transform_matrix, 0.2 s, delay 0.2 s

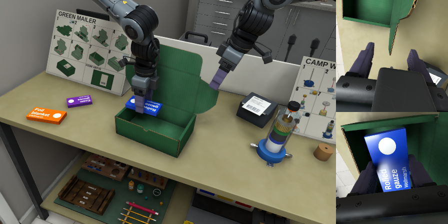R 392 -150 112, 0 0 -100, -99 12 0, 59. L 355 81 238, -6 -27 -96, -98 21 0, 66. Base. Camera 1032 44 599, -78 -13 -61, -23 97 8
right matrix: -0.122 -0.993 0.000 0.392 -0.993 0.122 -0.001 -0.150 0.001 -0.001 -1.000 0.112; gripper: 0.059
left matrix: -0.203 -0.977 -0.059 0.355 -0.939 0.211 -0.270 0.081 0.277 0.000 -0.961 0.238; gripper: 0.066
base: 0.000 0.000 0.000

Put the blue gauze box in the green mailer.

right matrix: -0.205 -0.979 0.000 0.401 -0.979 0.205 -0.001 -0.108 0.001 0.000 -1.000 0.045; gripper: 0.057
left matrix: -0.203 -0.977 -0.060 0.355 -0.939 0.212 -0.271 0.081 0.277 0.001 -0.961 0.238
